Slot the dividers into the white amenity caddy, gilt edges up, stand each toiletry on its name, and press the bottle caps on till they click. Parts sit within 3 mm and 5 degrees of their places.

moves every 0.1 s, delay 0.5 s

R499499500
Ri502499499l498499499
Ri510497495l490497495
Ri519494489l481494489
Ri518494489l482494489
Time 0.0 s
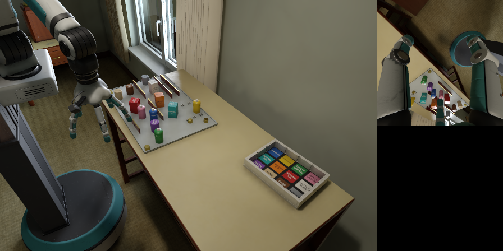C540 R428625406500600500453500589158t500410647i585472647m553573647r447573647l415472647e357512460

Ri516495489l484495489
Ri512496491l488496491
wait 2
R499500503500502500500
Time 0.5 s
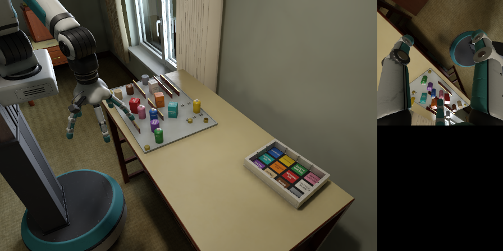C540 R428625406500600500453500589158t500410647i598468640m553573647r447573647l402468640e357512460

R498501513500512500500t500504500m498497500r502497500
R496501523500522500500t500507500m496494500r504494500
R494501529500527500500t500510500m494492500r506492500
R495501528500526500500t500510500m494492500r506492500
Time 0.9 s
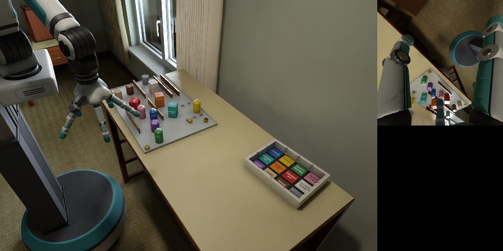C540 R428625406500600500453500589158t500410647i613463629m553573647r447573647l387463629e357512460

R497501517500516500500t500509500m494492500r506492500
Rt500507500m494491500r506491500
Rt500505500m494491500r506491500
R499499499t500505500m494491500r506491500
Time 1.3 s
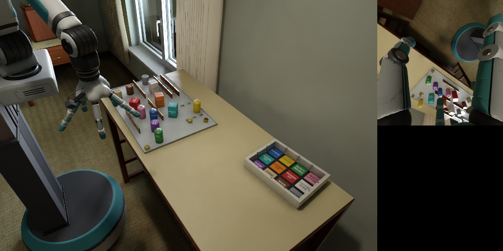C540 R427625413500600500474500597152t500416647i613463629m550568647r450568647l387463629e356511462

R499499500t500506500m494491500r506491500
Rt500507500m493491500r507491500
R499499501t500508500m493491500r507491500
Rt500508500m493491500r507491500
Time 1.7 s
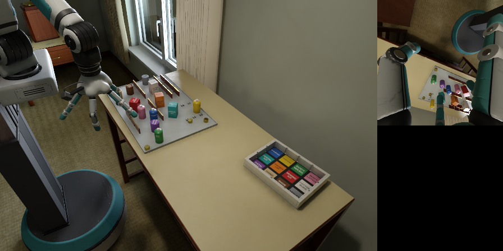C540 R426626419500600500494500600125t500428647i613463629m541556647r459556647l387463629e353509465

Rt500508500m493491500r507491500
Rt500508500m493491500r507491500
Rt500509500m493490500r507490500
Rt500510500m493490500r507490500
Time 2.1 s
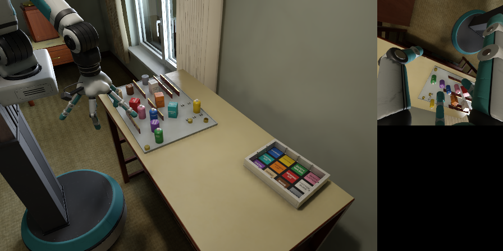C540 R426626419500600500493500600102t500436647i613463629m533546647r467546647l387463629e353509465

Rt500510500m493490500r507490500
Rt500511500m493490500r507490500 B501498500
Rt500511499m493490499r507490499 B503493501
Rt500511499m493490499r507490499 B505485502
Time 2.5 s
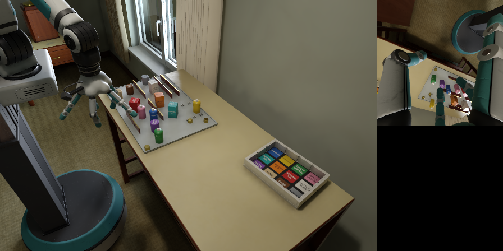C540 R426626419500600500493500600081t500445647i613463629m527537647r473537647l387463629e353509465

Rt500511500 B508477503
Rt500511500m497496500r503496500 B512469504
Rt500511500m497496500r503496500 B515462505
Rt500511500 B517456506
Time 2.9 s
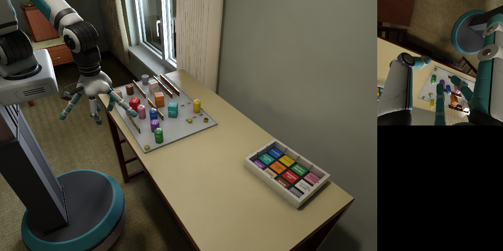C540 R426625419500600500493500600053t500458647i613463629m518525647r482525647l387463629e353509465

Rt500502499m498497499r502497499 B519451506
Rt500509495i498501502m493491495r507491495l502501502 B521445507
Rt500502500i500501500m499500500r501500500l500501500 B523441508
Ri500500499m501502501r499502501l500500499 B524438508
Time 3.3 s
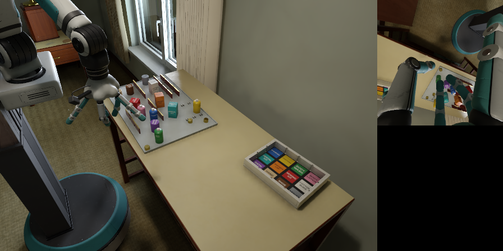C540 R435625412500600500492500600031t500471647i613463629m513517647r487517647l387463629e361509459

Rt500500502i501499499l499499499 B525436508
Rt500503499i500499500m499498499r501498499l500499500 B525434509
Rt500511494i496501504m494491495r506491495l504501504 B525434509
Rt500500501i499500500m501500500r499500500l501500500 B525434508
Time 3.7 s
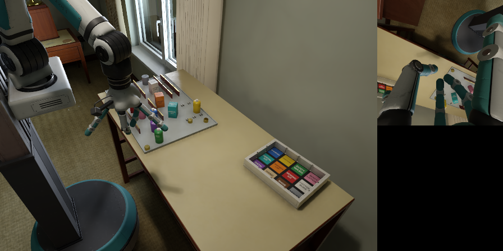C540 R455625399500600500490500600015t500481644i612464630m508511644r492511644l388464630e378509445

Ri501500499m503503502r497503502l499500499 B525436508
B524438508
B522442508
B521446507
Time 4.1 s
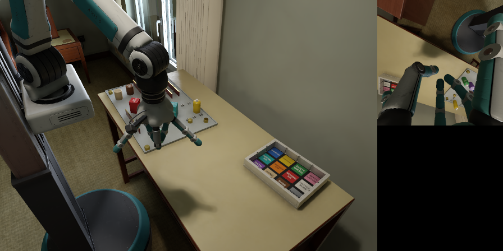C540 R480626383500600500488500599016t500483645i613463629m509513646r491513646l387463629e401509427

Rm500501500r500501500 B519452506
B516457506
B514464505
B511471504
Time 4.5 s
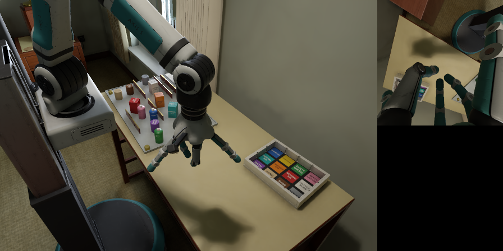C540 R507626366500600500485500599019t500482647i613463629m511514646r489514646l387463629e430509406

B508478503
B505486502
hold
hold
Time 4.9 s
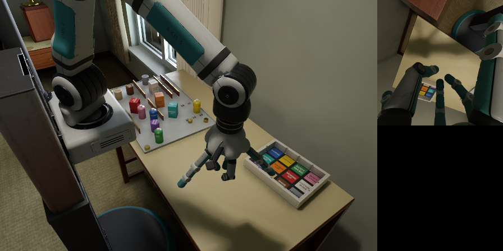C540 R523626357500600500483500599020t500482647i613463629m511514646r489514646l387463629e443509397

hold
hold
hold
hold
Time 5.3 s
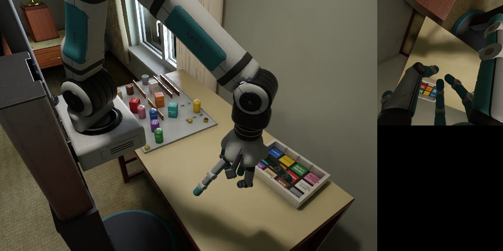C540 R530626352500600500483500598020t500482647i613463629m511514646r489514646l387463629e452509391

hold
hold
R497501510500501500500
R494504522500502500500
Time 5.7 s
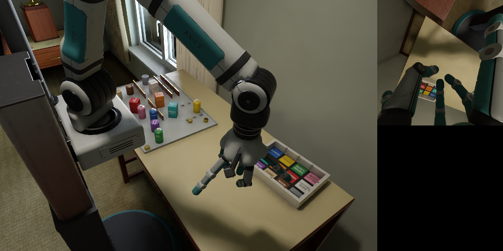C540 R530626353500600500483500598020t500482647i613463629m511515646r489514646l387463629e452509391

R490506535500503500500
R487508544500505500500
R485509554500506500500
R483511561500507500500
R482512564501508500500
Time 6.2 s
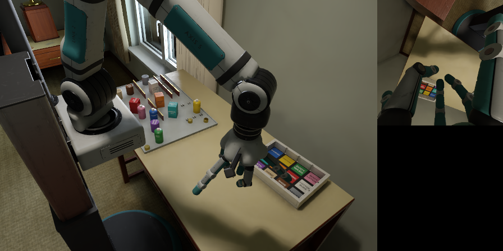C540 R529626354500600500483500599020t500482647i613463629m511515646r489514646l387463629e452509391

R482512564501509500500
R482512563501510500500
R483512564501510500500
R483513564501510500500
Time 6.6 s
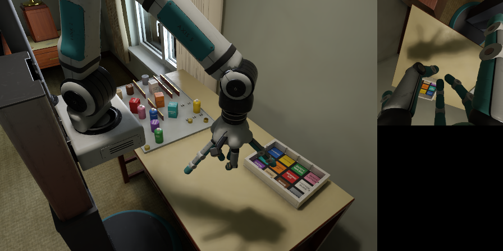C540 R524630372500600500490500600020t500482647i613463629m511515646r489515646l387463629e446507397

R483513564501510500500
R483512564501511500500
R483512564502511500500
R483512564502511500500
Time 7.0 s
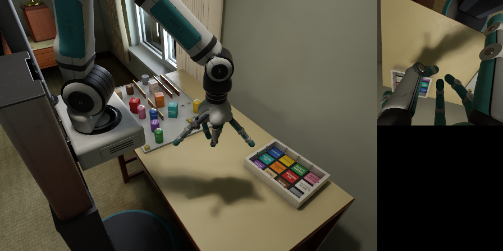C540 R516635400500600499504501600020t500482647i613463629m511515646r489515646l387463629e439506402

R483512564502512500500
R483512564501512500500
R483512564501511501500
R483512564502511501500
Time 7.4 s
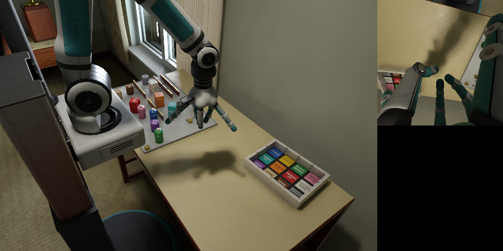C540 R508641431500600498521501598020t500482647i613463629m511515646r489515646l387463629e441506408

R483512564502512500500
R484512564502512500500
R484512564501512500500
R484512564501511500500
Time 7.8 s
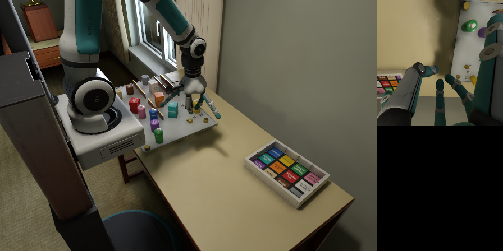C540 R501646456501600498536501593020t500482647i613463629m511515646r489515646l387463629e446508416

R483512564502511500500
R483512563502511500500
R483512564501511500500
R484512564501510501500
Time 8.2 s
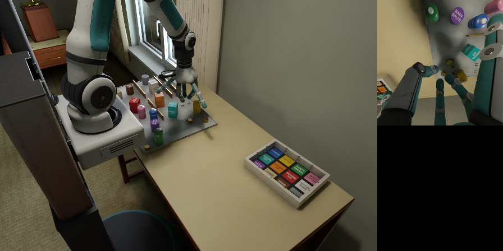C540 R493651484500600499552501586020t500482647i613463629m511515646r489515646l387463629e451513431

R484512564501510501500
R483512564501510500500
R483512564502509500500
R483512563502508500500
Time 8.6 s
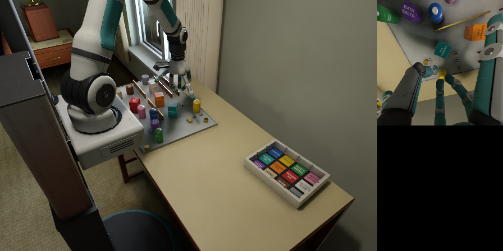C540 R485657511501600499565500576020t500482647i613463629m511515646r489515646l387463629e452521448

R484512562501508500500
R485512557501507500500
R487512551501506500500
R489510541
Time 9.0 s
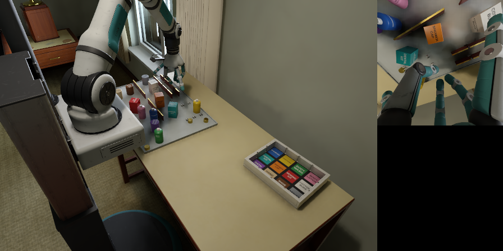C540 R478663539500600499576501565020t500482647i613463629m511515646r489515646l387463629e451535465

R493510530501502500500
R496508517
R498508506
R500504500
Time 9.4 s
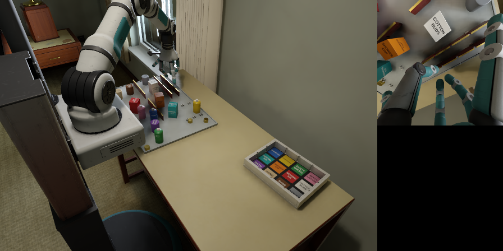C540 R470668566500600499583501555020t500482647i613463629m511515646r489515646l387463629e448555480

R500502498
hold
hold
hold
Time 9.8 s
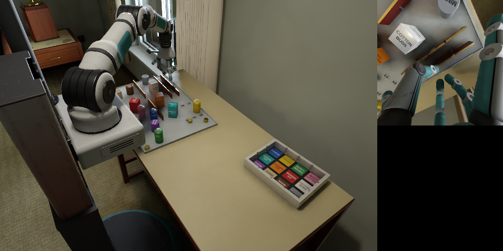C540 R466673581500600499585501552020t500482647i613463629m511515646r489515646l387463629e446575487

R500499498
hold
R500505498501500500500
R500513498
R500520498
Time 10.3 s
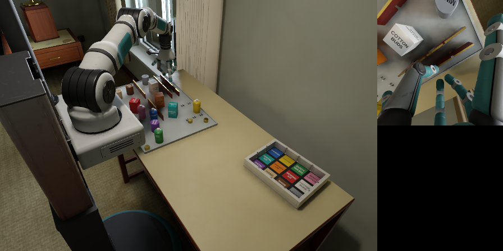C540 R466675581500600499585500552020t500482647i613463629m511515646r489515646l387463629e447575487

R500522498
R500521498
R500516499
R500511498
R499507498
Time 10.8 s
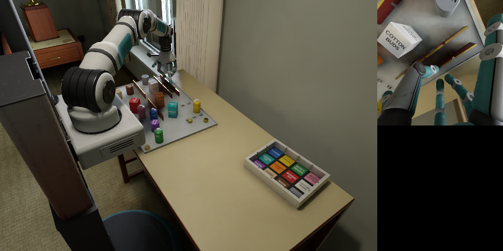C540 R467679581500600500585500552020t500482647i613463629m511515646r489515646l387463629e447576488

hold
hold
hold
R500499498
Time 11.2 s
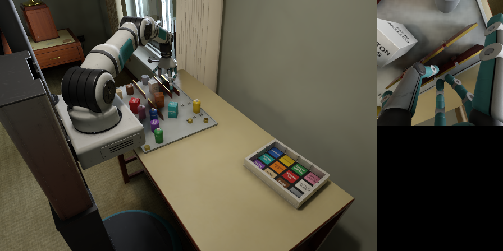C540 R467687581500600500585500552020t500482647i613463629m511515646r489515646l387463629e447583489

hold
hold
R500498497
R500498496
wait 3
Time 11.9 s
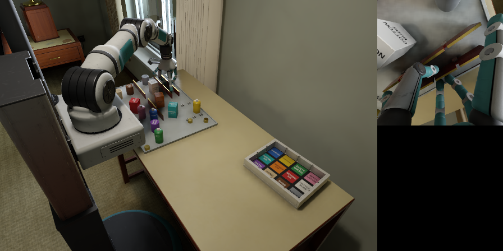C540 R467689581500600500585500552020t500482647i613463629m511515646r489515646l387463629e447585489

Rt500509498i503499497m496495498r504495498l497499497
hold
Rt500509498m496495498r504495498
Rt500510496i502499497m496495498r504495498l498499497
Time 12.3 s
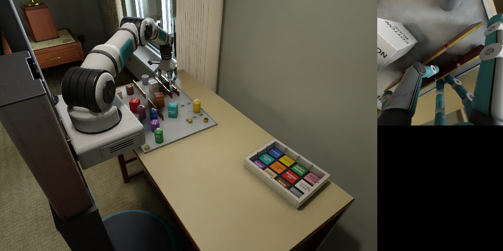C540 R467689580500600500585500552020t500482647i613463629m511515646r489515646l387463629e447583489

Rt500510496i502499498m496495498r504495498l498499498
Ri501500499m496494497r504494497l499500499
Rt500509497i498501502l502501502
Rt500510496i499501501l501501501
hold
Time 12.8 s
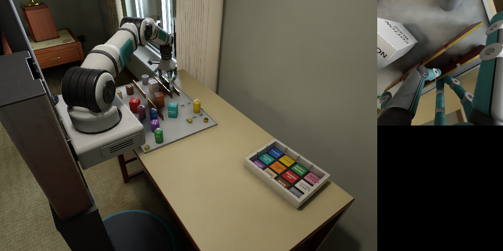C540 R467689580500600500585500552007t500490645i616462626m507510645r493510645l384462626e447583489

Ri499500501m496493496r504493496l501500501
Ri498500502l502500502
hold
R500498499
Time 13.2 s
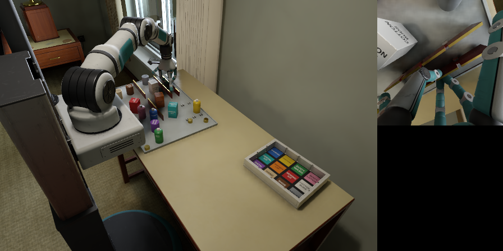C540 R467689580500600500585500552004t500493645i617462625m507510645r493510645l383462625e447583489

R500491499
R501482498
R503468495
R507460489
R517457476
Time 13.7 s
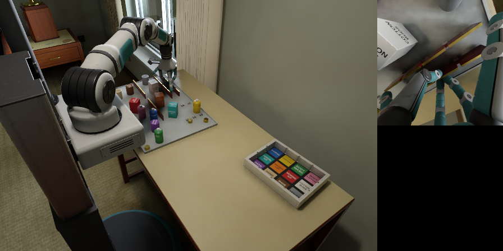C540 R467689580500600500585500552004t500494646i614463628m507510646r493510646l386463628e447583489

R528462463
R536472453
R540485449499499499500
R541494447
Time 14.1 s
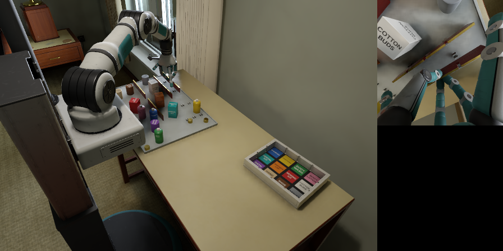C540 R468680579500600501585500552004t500494646i614463628m507510646r493510646l386463628e447577488

R541498447499499500500
R541500447499499500500
R541501447499499499500
R541501447499498499500
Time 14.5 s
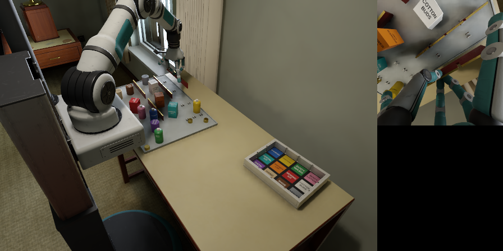C540 R483666560500600501585499552004t500494646i614463628m507510646r493510646l386463628e454551476

R541501447
R541501447499499500500
R541501448498499500500
R542501448498499499500
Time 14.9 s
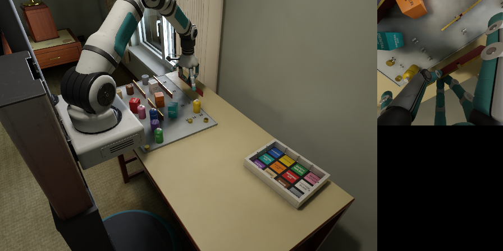C540 R499666541501600500584499554004t500494646i614463628m507510646r493510646l386463628e460543468

R541502447499499499500
R541501447499499499500
R541501447499498499500
R542501448
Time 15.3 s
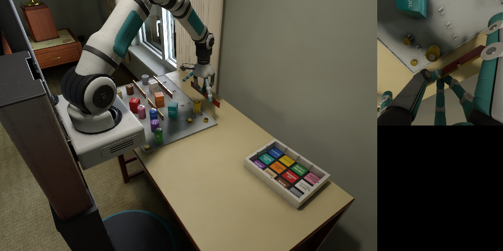C540 R520667516501600499583500556004t500494646i614463628m507510646r493510646l386463628e471537456

R541501448499499499500
R541501448499499499500
R541501447
R541502447499499500500
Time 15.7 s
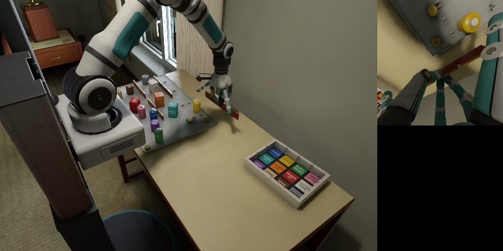C540 R536668496502600498582500557004t500494646i614463628m507510646r493510646l386463628e478536448

R542502448499498499500
R541502448
R541501447
R541501447499499499500
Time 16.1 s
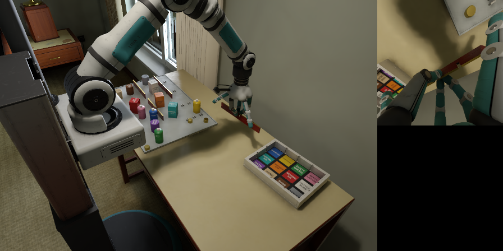C540 R557669471502600497581500559004t500494646i614463628m507510646r493510646l386463628e489538436

R541502448
R539503451500499500500
R535504455
R527505465
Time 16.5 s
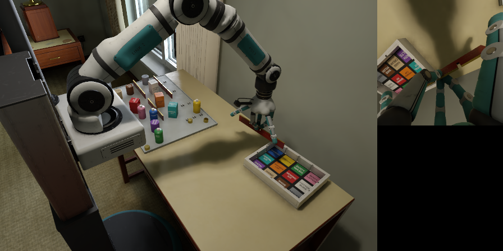C540 R575670449503600497580500560004t500494646i614463628m507510646r493510646l386463628e498544425

R518505476
R509505488
R502505496
R499504500
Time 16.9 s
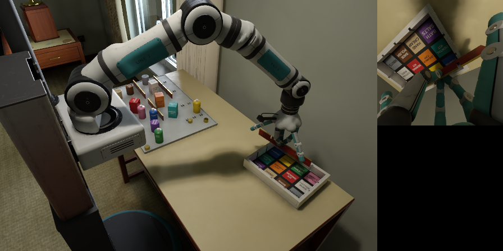C540 R591671430502600497579500561004t500494646i614463628m507510646r493510646l386463628e505551418

R499502501
hold
hold
hold
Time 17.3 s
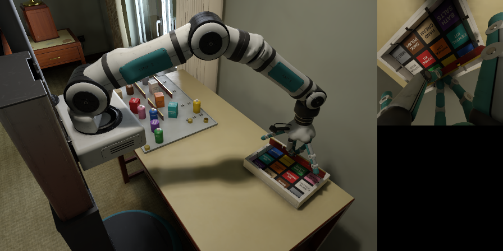C540 R598674421502600497579500561004t500494646i614463628m507510646r493510646l386463628e509559412

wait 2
R498498501
hold
R498499501
hold
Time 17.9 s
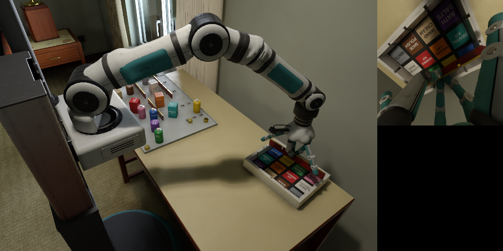C540 R598675421503600497579500561004t500494646i614463628m507510646r493510646l386463628e510560412

hold
R496501500498500501500
R494504500497500503500
R495503500
R498501499
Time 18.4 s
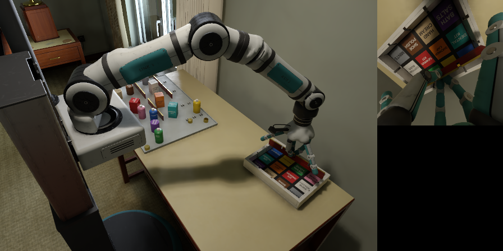C540 R598675421503600497579500561004t500494646i614463628m507510646r493510646l386463628e510559413

hold
hold
R499499500
hold
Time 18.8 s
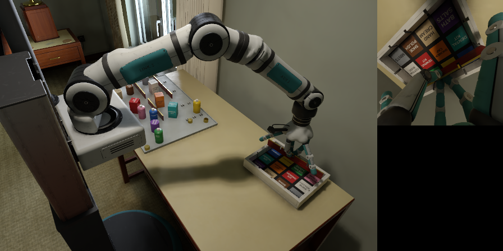C540 R597676422501600494579503561004t500494646i614463628m507510646r493510646l386463628e510560413

hold
R498501500
R498502499
R499502499
R500502499
R500502500
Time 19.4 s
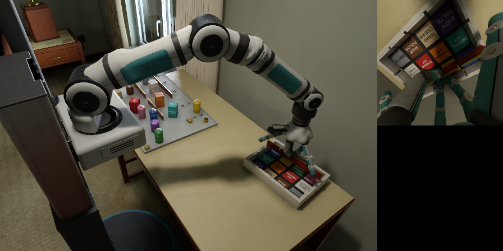C540 R596677421500600494579504561004t500494646i614463628m507510646r493510646l386463628e510561413

R500501501
R500500501
R500500501
R500502501
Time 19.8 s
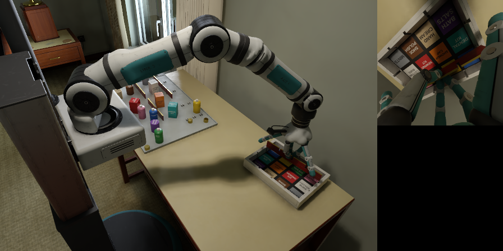C540 R596678421500600494579504561004t500494646i614463628m507510646r493510646l386463628e510561413

R499505501
R498504500
R497502500
R497501499
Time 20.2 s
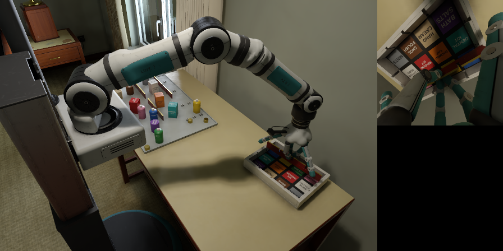C540 R597679422500600494579504561004t500494646i614463628m507510646r493510646l386463628e511562414

R497502499
R499502499501500501500
R500501499502500502500
R500500500502500502500
